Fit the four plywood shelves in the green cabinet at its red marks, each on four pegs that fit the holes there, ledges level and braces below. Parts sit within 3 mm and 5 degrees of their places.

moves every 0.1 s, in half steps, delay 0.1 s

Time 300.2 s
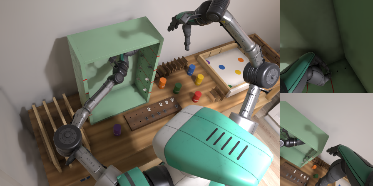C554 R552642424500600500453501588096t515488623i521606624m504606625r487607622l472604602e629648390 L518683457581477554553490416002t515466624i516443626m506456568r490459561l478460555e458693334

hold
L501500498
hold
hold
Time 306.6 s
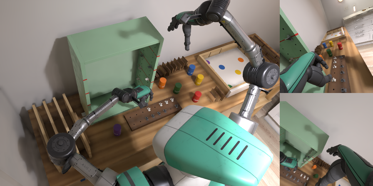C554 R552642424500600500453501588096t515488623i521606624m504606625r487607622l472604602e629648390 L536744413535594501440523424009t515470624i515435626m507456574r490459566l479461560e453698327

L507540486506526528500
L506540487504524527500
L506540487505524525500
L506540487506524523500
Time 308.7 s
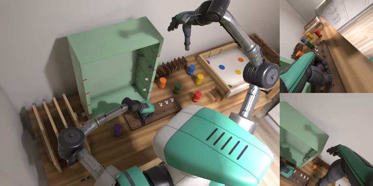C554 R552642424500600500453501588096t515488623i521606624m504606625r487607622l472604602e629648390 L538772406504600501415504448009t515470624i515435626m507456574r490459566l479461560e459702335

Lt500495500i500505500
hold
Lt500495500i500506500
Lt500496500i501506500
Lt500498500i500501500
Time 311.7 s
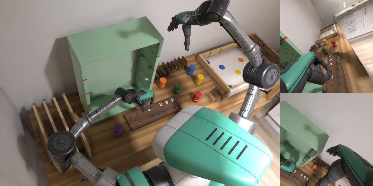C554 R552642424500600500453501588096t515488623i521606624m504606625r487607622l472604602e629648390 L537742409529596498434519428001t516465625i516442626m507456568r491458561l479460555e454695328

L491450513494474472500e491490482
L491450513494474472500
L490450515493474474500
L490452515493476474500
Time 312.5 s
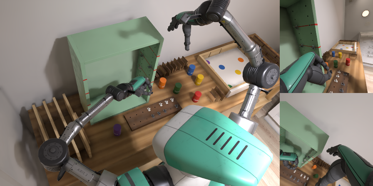C554 R552642424500600500453501588096t515488623i521606624m504606625r487607622l472604602e629648390 L534720416564576508477529407001t516465624i516441626m507456568r491458561l479460555e449692320

L485452516495476471500e495480482
L483454515494478470500e499476487
L483456515494478470500e499478487
L480456516494478470500e499480487
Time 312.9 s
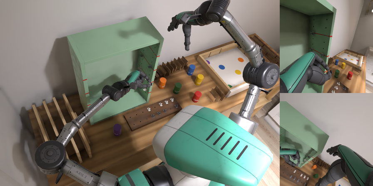C554 R552642424500600500453501588096t515488623i521606624m504606625r487607622l472604602e629648390 L531709420577561518500528404001t516465624i516441626m507456568r491458561l479460555e448688317

L479456517494480470500e501474488
L477458516494482470500
L477458516495482468500
L477460516495482468500
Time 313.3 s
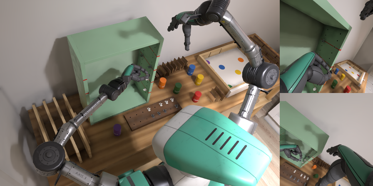C554 R552642424500600500453501588096t515488623i521606624m504606625r487607622l472604602e629648390 L526699424586542528520521404001t516465624i516441626m507456568r491458561l479460555e448683314

L477462516495482468500
L479462517496484466500
L482466517494484465500
L485470519493484467500
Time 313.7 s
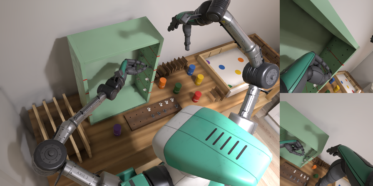C554 R553642424500600500453500588096t515488623i521606624m504606625r487607622l472604602e629648390 L522690428590521538536511407001t516465624i516441626m507456568r491458561l479460555e450675312

L490470519495484468500
L497476519494486470500
L504482519493486474500
L519490522495490482500
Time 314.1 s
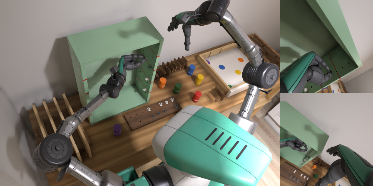C554 R552642424500600500453501588096t515488623i521606624m504606625r487607622l472604602e629648390 L520684432588502547547497412001t516465624i516441626m507456568r491458561l479460555e454667313

L531494523498494492500
L531498518499496497500
L524500511
L512500503
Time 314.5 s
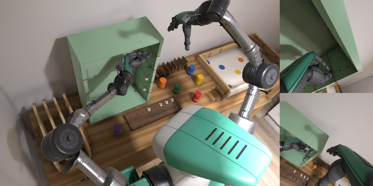C554 R553642424500600500453501588096t515488623i521606624m504606625r487607622l472604602e629648390 L525682437586497551551492414001t516465624i516441626m507456568r491458561l479460555e461661319

hold
hold
hold
L504496501504498501500
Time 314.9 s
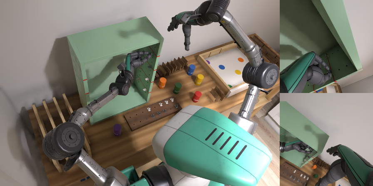C554 R552642424500600500453501588096t515488623i521606624m504606625r487607622l472604602e629648390 L526682437586497551551492414001t516465624i516441626m507456568r491458561l479460555e462660320

L506494502508494503500
L506498502
L504500501502498501500
L502500501
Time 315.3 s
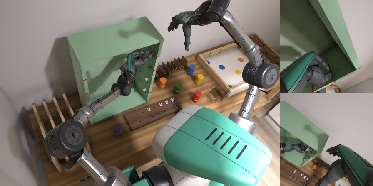C554 R553642424500600500453501588096t515488623i521606624m504606625r487607622l472604602e629648390 L527682438584496553553496416001t516465624i516441626m507456568r491458561l479460555e464658321

hold
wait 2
L502498501
L503500502
L503502502501498498500
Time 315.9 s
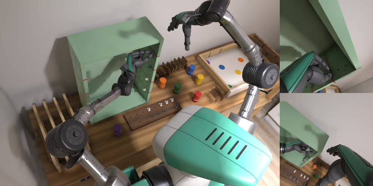C554 R552642424500600500453501588096t515488623i521606624m504606625r487607622l472604602e629648390 L528682438584496554554496416001t516465624i516441626m507456568r491458561l479460555e465658321

L501502503
L502500501500500500500
hold
hold
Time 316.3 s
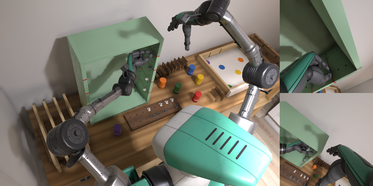C554 R552642424500600500453501588096t515488623i521606624m504606625r487607622l472604602e629648390 L528682438584495554554496416001t516465624i516441626m507456568r491458561l479460555e465658322

hold
L502498501
hold
hold
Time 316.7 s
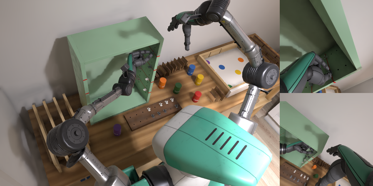C554 R552642424500600500453501588096t515488623i521606624m504606625r487607622l472604602e629648390 L528682439584495554554496416001t516465624i516441626m507456568r491458561l479460555e465658322

hold
L503500499
Lt500495499i501507498
hold
hold
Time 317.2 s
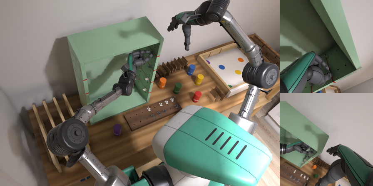C554 R552642424500600500453501588096t515488623i521606624m504606625r487607622l472604602e629648390 L528682438584495554554496416001t516465624i516441626m507456568r491458561l479460555e465658322

L498500499
L497500498
L498498496
L499496494
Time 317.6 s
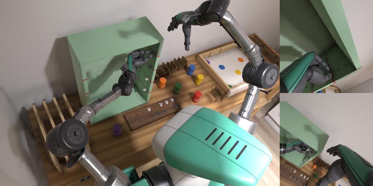C554 R552642424500600500453501588096t515488623i521606624m504606625r487607622l472604602e629648390 L528682438584496554554496416001t515465625i516442626m507456568r491458561l479460555e465658322

L498496496
hold
hold
hold
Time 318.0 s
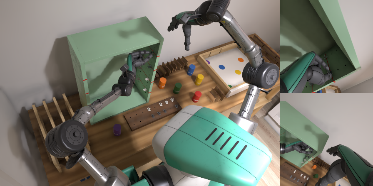C554 R552642424500600500453501588096t515488623i521606624m504606625r487607622l472604602e629648390 L527682438584496554554496416001t515465625i516442626m507456568r491458561l479460555e465658321

L501500503499502497500
L502502504
L502502504499502497500
L503502502
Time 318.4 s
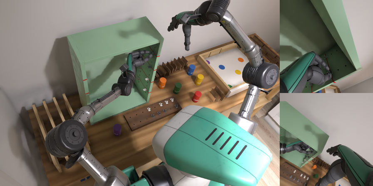C554 R552642424500600500453501588096t515488623i521606624m504606625r487607622l472604602e629648390 L528682438584495553553495415001t515465625i516442626m507456568r491458561l479460555e464659322

L502500501
hold
hold
L502498501
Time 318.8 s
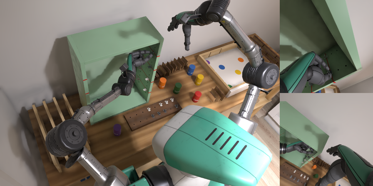C554 R552642424500600500453501588096t515488623i521606624m504606625r487607622l472604602e629648390 L528682439585494553553495415001t515465625i516442626m507456568r491458561l479460555e464660322

hold
L502500501
hold
hold
